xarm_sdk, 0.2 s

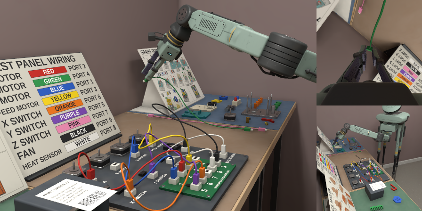R 810 -406 1043, 46 -44 -77, 14 89 -43, 15. Base. Camera 1065 800 1199, -23 -95 -22, -97 23 0
arm.set_servo_cartesian([809.8, -405.8, 1042.8, -151.0, 28.1, -174.4])
arm.set_gripper_position(106)
base.move(0.0, 0.0, 0.0)

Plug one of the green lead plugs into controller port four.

arm.set_servo_cartesian([804.4, -351.1, 1054.8, -148.1, 18.9, -158.2])
arm.set_gripper_position(56)
